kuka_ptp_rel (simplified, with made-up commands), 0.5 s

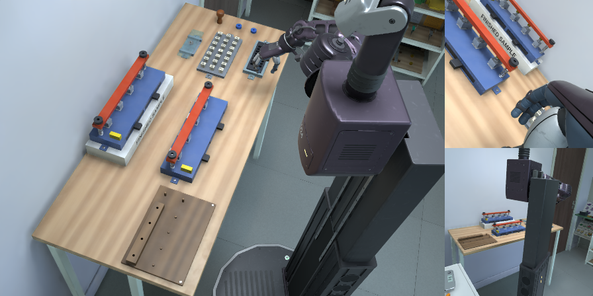R joints 109 141 -133 90 -70 33 120, 105 -541 145, 0 0 -100, 99 -13 0, 36, tips 12 15 105, 20 64 106, 6 64 105, -8 34 55, -18 33 50. Torso joints 931. Base. Camera 405 624 1284, -9 -59 -80, -100 5 8

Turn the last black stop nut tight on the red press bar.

END
